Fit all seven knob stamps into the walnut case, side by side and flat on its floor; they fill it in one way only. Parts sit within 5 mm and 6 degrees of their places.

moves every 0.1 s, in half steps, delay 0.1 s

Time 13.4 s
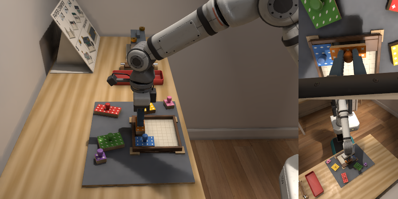C534 R500650433500600500493500600016e571541402

R500514500
R496516500
R496518500
R498512499
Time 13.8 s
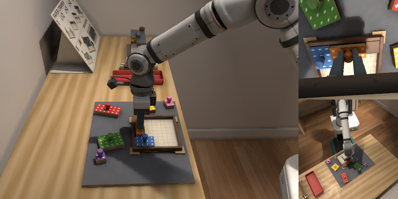C534 R499653433500600500493500600016e570543403

R498506499
hold
R500500500
hold
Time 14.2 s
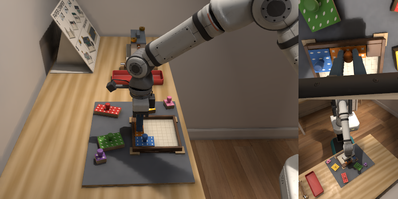C534 R499655433500600500493500600016e569544403

hold
R500500500500500500515
R500500500500500500510
hold
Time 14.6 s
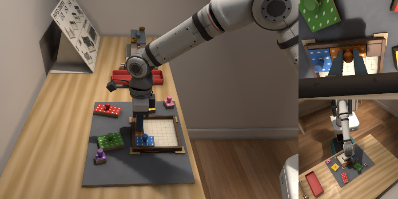C534 R499655433500600500493500600023e569544403

hold
hold
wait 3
R500480500
R502458501500500500518
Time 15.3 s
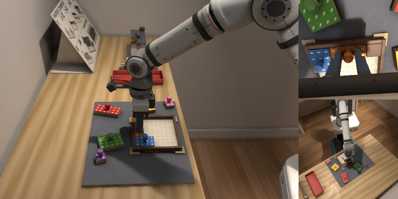C534 R499655433500600500493500600026e569544403

R508446511500496500500
R517452524500492500500
R530472547498486499500
R544490568498482499500
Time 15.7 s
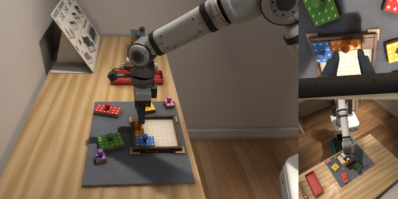C534 R501646435500600500491500600041e574540402

R554498582500480500500
R558500588503482499500
R560502589501486498500
R558506588500490500500
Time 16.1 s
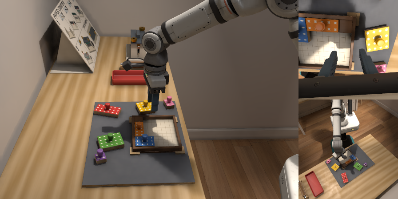C534 R511644452500600499477501597044e579539409

R557508586500494500500
R552508578
R539506560
R525504540
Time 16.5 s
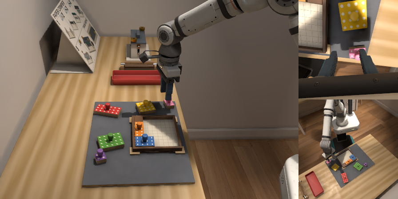C534 R523646470500600499472501596044e583540418

R513502518
hold
hold
hold
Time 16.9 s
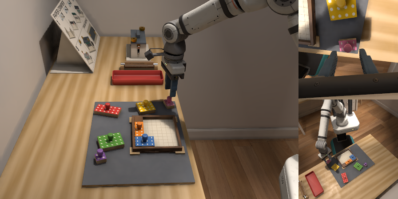C534 R526647475500600499472501596044e584541421

hold
R498510499
R499522497
R501532498
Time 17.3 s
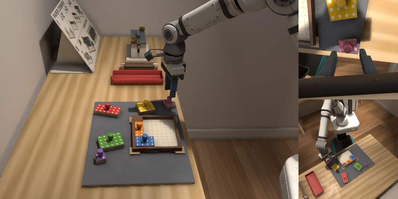C534 R526649475500600499472501596044e583542421

R500534500
R500532500
R500526500500500500460
R501514498500500500460
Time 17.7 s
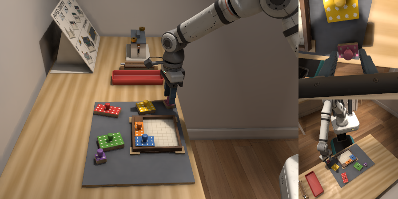C534 R526655475500600499472501596044e582543422

R501506498500500500460
R500502500
R500500500500500500466
hold
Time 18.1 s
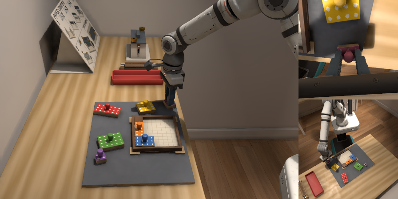C534 R526657475500600499472501596021e581544423

hold
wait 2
R500492500
R497484496
R490470479500504500500
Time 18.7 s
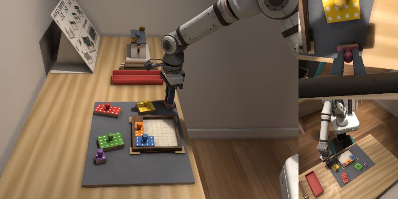C534 R526656475500600499472501596016e581544423

R483460460500508500500
R474460437500514500500
R468470423500518500500
R464484414500520500500
